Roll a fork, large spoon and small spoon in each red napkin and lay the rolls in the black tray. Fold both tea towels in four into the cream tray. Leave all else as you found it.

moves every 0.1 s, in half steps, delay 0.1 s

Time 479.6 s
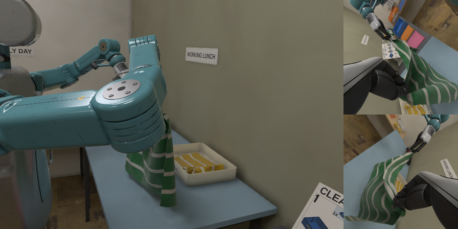C514 R494546443534594506481501598000t513543625i521548625m504554625e488522349 L464546517529594519446500584000t515461625i521455624m503451625e383534556

R519488501500502494500 L511480520504496495500
R523484501501502492500 L514474523505496493500
R527480502501502492500 L517470528505496493500
R530480501501502492500 L518468531505496493500
R530480501501502492500 L518468531505494493500
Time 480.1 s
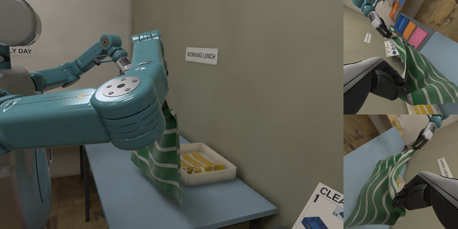C514 R500542444539592506483500598000t513543625i521548625m504554625e488520350 L467540523533592522444500583000t515461625i521455624m503451625e385533555

R525482502501502492500 L516472526505494493500
R521486502500502494500 L513476522502496494500
R516490502501502496500 L510484517501498496500
R513492501501502496500 L508488512503498497500
L504494506e496490500
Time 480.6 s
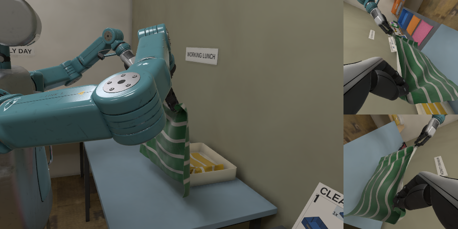C514 R507538444544589507485500599000t513544625i521548625m504554625e488519351 L471533530536589526441500581000t515461625i521455624m503451625e387530555

Le496492500
hold
hold
hold
hold
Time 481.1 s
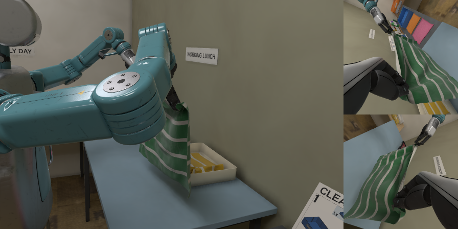C514 R507538444545589507485500599000t513544625i521548625m504554625e488519351 L471533530536589528440500580000t515461625i521455624m503451625e387529555

B498506500
B495518501
L496500505 B490533501
L494500509498500499500 B486544501
B485549502
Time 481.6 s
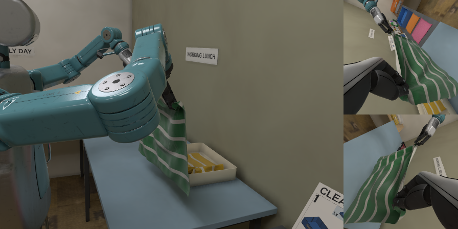C514 R503538450545589507485500599000t513544625i521548625m504554625e483519357 L467533535536589528440499580000t515461625i521455624m503451625e382529561

L497500501 B485548502
B487541501
B491528501
B496513501
hold
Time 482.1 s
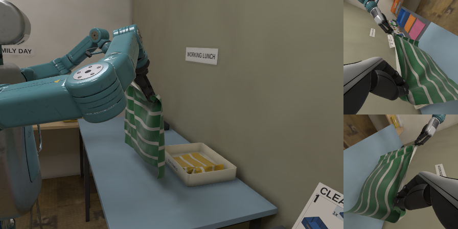C514 R485537471545589507484501599000t513544625i521548625m504554625e468519377 L449533557537589527440500580000t515461625i521455624m503451625e365530580

hold
hold
hold
hold
hold
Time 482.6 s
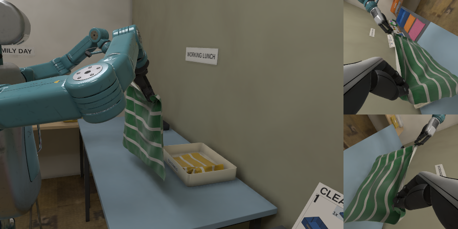C514 R486538471545589507484500599000t513544625i521548625m504554625e468519377 L449533556536589527440500580000t515461625i521455624m503451625e365530580

hold
hold
hold
hold
hold
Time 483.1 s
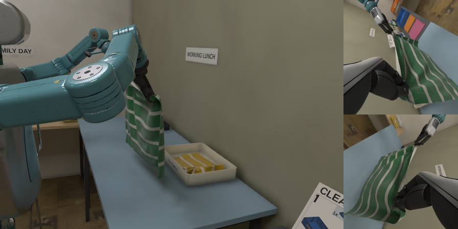C514 R486538471545589507484500599000t513544625i521548625m504554625e468519377 L449533556536589527440500580000t515461625i521455624m503451625e365530580

hold
hold
hold
hold
hold
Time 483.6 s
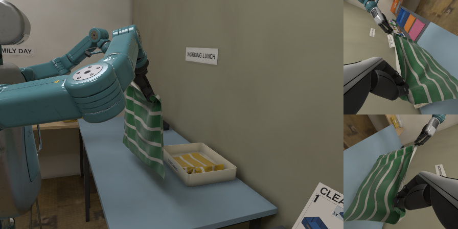C514 R486538471545589507484500599000t513544625i521548625m504554625e468519377 L449533556536589527440500580000t515461625i521455624m503451625e365530580

hold
hold
hold
hold
hold
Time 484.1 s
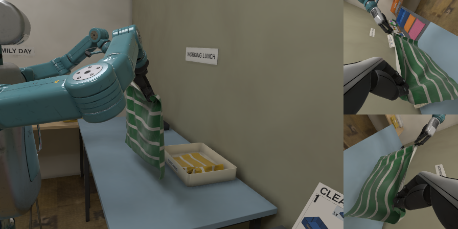C514 R486538471545589507484500599000t513544625i521548625m504554625e468519377 L449533556536589527440500580000t515461625i521455624m503451625e365530580

hold
hold
hold
hold
hold
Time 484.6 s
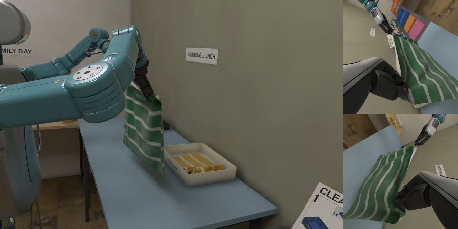C514 R486538471545589507484500599000t513544625i521548625m504554625e468519377 L449533556536589527440500580000t515461625i521455624m503451625e365530580

hold
hold
hold
hold
hold
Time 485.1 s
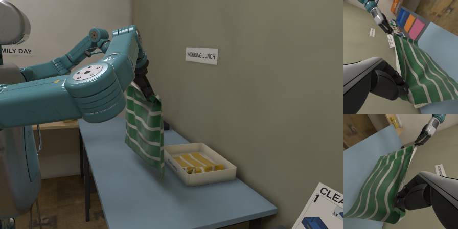C514 R486538471545589507484500599000t513544625i521548625m504554625e468519377 L449533556536589527440500580000t515461625i521455624m503451625e365530580

hold
hold
hold
hold
R506500500 L506500500
R513500501 L513500499
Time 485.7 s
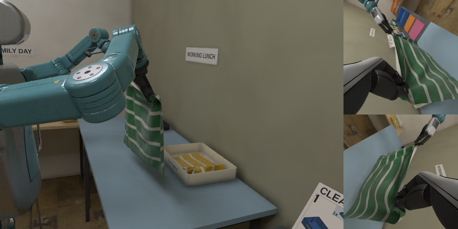C514 R486538471545589507484500599000t513544625i521548625m504554625e468519377 L449533556536589527440500580000t515461625i521455624m503451625e365530580

R522502500501500498500 L522500500501500498500
R530502501 L530500500
R536502502501502498500 L539502501501500498500
R542504502500502496500 L543504500503500497500
R545506501 L545506501
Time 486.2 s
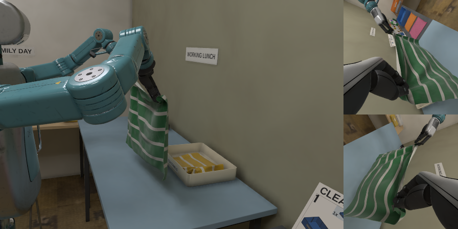C514 R493538471546588507485500599000t513544625i521548625m504554625e468521379 L457533556537588528440500580000t515461625i521455624m503451625e372529578

R545506501502500496500 L547506502502500496500
R544506503502500496500 L548506500502502496500
R544508503502500496500 L546508499503502497500
R545510501500500496500 L545510501503500497500
R543512500 L545512501
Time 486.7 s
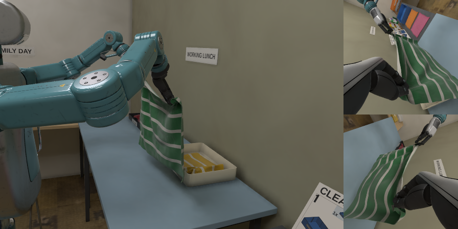C514 R504540472549587507485500599000t513544625i521548625m504554625e469523381 L468535556539587529441500580000t515461625i521455624m503451625e379529576

R540516501502500496500 L543516500502500496500
R540522501502500496500 L540522501502500496500
R539526501 L538526503502500496500
R534526501e500506504 L536526502502500496500
R530526501502502496500e501504503 L530526501
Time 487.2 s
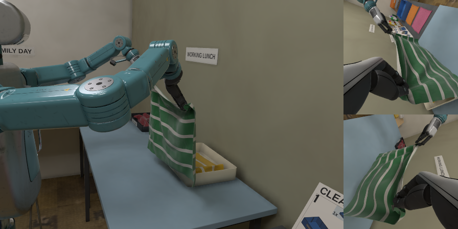C514 R515544472551586508485500599000t513544625i521548625m504554625e470526383 L479539557541586530440500580000t515461625i521455624m503451625e386531572

R523522501e503512503 L523522501
R517518501499500497500e502512505 L517520501503500499500e508504497
R513512501 L513512501
L506502500
L500502500
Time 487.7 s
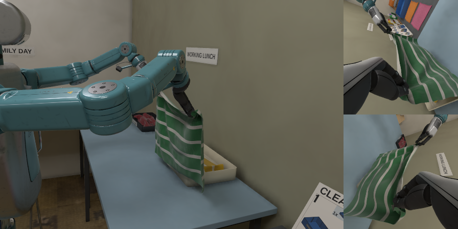C514 R521550472553585508485500599000t513544625i521548625m504554625e471528385 L486545557542585532441500580000t515461625i521455624m503451625e390532570

hold
hold
R496508498 L496508498
R491516496501500503500 L491516496497500501500
R485526494500500504500 L485528494497500503500
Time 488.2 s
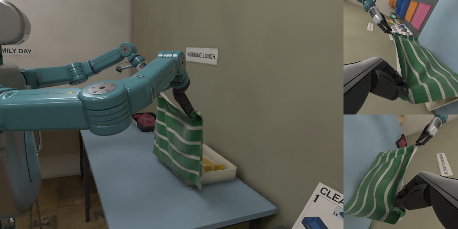C514 R521550472553585508485500599000t513544625i521548625m504554625e471528384 L485546557542585532441500580000t515461625i521455624m503451625e389533571

R480532492500500504500 L478534491497500503500
R473540487498500506500 L467542486496500505500
R463542485500500506500 L457544483495500507500
R456540482499500508500 L454542481495500507500
R452538480499500508500 L450540480495500507500
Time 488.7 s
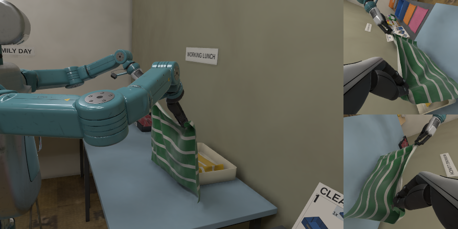C514 R513561469548587507485500599000t513544625i521548625m504554625e469534377 L477556554539588528440500580000t515461625i521455624m503451625e381539575

R454538481499500508500 L449542481495500507500
R456540482500500506500 L453546483496500505500
R457542483500500506500e490510468 L456548482496500505500
R457546483497500507500 L456548482497500507500
R459546483497500507500 L457548483495500507500
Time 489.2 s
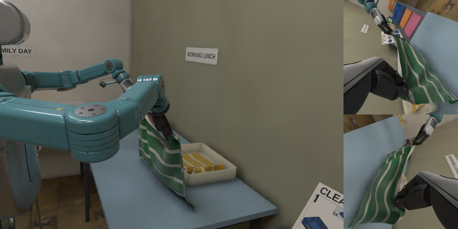C514 R502570464543590507486500599000t513544625i521548625m504554625e467537370 L465567549535590526440500580000t515461625i521455624m503451625e372544578

R459546483499500508500 L457550483495500507500e462508508
R462548482500500506500 L457552483495500507500
R462546482500498506500 L459550483496500505500
R461548484499498508500 L459552483496500505500
R461548484499500508500 L459552483496500505500
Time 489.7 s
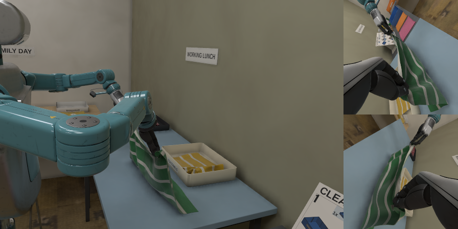C514 R490584459537593506485500599000t513544625i521548625m504554625e464542363 L453581544530593522440500580000t515461625i521455624m503451625e360547580

R463548485500500506500 L459552483496500505500
R463550485500500506500 L459552485498500506500
R463550485498500506500 L459552483497502507500
R463550485498500506500 L461552484496502505500
R463550485500500506500 L461552484496500505500
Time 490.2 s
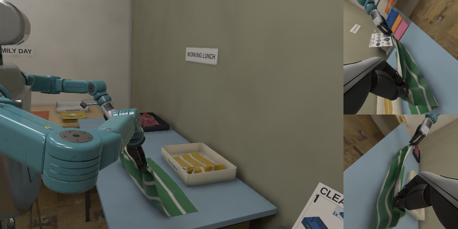C514 R480597455532595504485500599000t513544625i521548625m504554625e461548358 L442595539525595519441500581000t514461625i521455624m503451625e352550581

R463550485500500506500 L460554486496500505500
R464550483500500506500 L461554484496500505500
R465550486500500506500 L461554484496500505500
R465550486498500506500 L461552484498500506500
R465550486498500506500 L461552484498500506500
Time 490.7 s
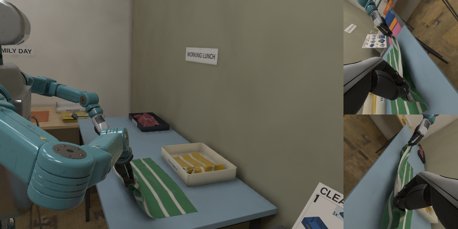C514 R471609451527596504485500599000t513544625i521548625m504554625e458552355 L433608535522596516441500580000t514461625i521455624m503451625e346551580

R463550485500500506500e489514491 L459554483496500505500
R465550486500500506500 L460552486
R469544487 L465546486497500503500
R474536489498500504500 L472538489498500504500
R482526491 L480528492498500504500
